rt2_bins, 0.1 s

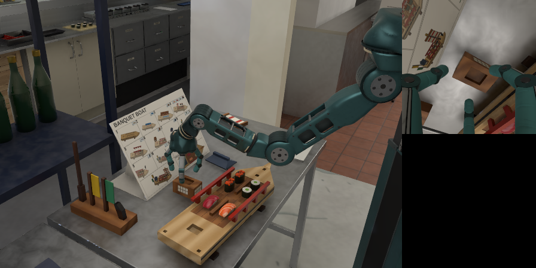R 613 -159 97, 0 0 -100, -82 57 0, 81, tips 0 -49 153, 42 24 153, -42 24 153. Base. Camera 607 962 831, -4 -89 -46, -100 4 2

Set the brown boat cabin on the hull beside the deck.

0 127 128 124 128 129 128 115 128 128 128 128 128 128 128 128 128 128 128 128
